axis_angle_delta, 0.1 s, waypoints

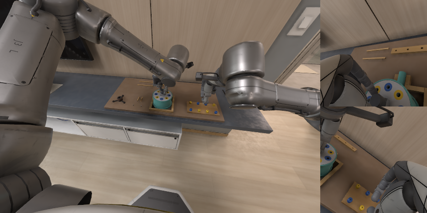R 517 -122 168, 0 1 -100, 100 0 0, 3, tips 17 37 122, 18 65 124, 7 47 80, -11 43 71. L 617 73 118, -1 -1 -100, -72 -70 2, 14, tips 15 -28 134, 17 -69 136, 7 -47 80, -11 -44 71. Base. Head 9 45. Camera 136 11 480, 69 11 -71, 15 -99 0

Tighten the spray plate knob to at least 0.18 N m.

right position: 0.0 0.1 0.1; rotation: -0.62 -0.17 0.77 0.9; gripper: 0.3; index: 0.0 -0.1 0.0; middle: 0.0 0.0 0.0; ring: 0.0 0.0 -0.1
left position: -0.1 0.0 0.0; rotation: -0.01 0.00 -1.00 41.5; gripper: 0.0; thumb: 0.1 -1.3 -0.3; index: 0.2 1.1 -0.4; middle: 0.0 0.0 -0.4; ring: 0.0 0.0 -0.3
base: 0.0 0.0 0.0
head: 0.2 -0.1
